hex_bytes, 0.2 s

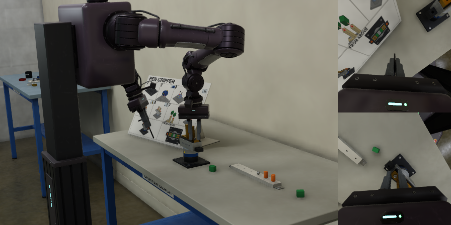R 72 507 1820, 0 100 0, -99 0 16, 19. L -116 511 2061, 33 94 -8, -22 -1 -98, 5. Base. Camera 621, -1 22 98, 100 5 0

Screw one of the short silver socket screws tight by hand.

8008017FA801808787C81800800800800800800FF2800800800
